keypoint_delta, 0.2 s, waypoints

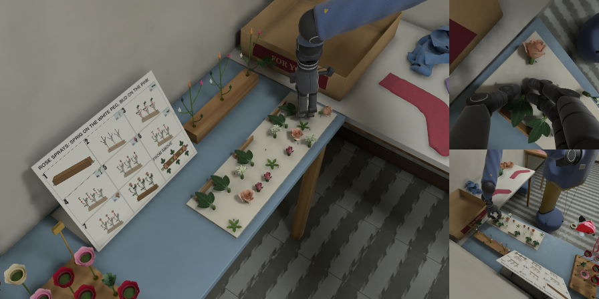R 252 1148 1077, 5 100 -3, 11 -4 -99, 11, tips 0 -18 176, 15 16 178, -15 16 178. Base. Camera 1183, 0 78 62, 100 0 0

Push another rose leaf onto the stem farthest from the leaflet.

R500504500500500504501500495t500501500i500500500m500500500 B500500500
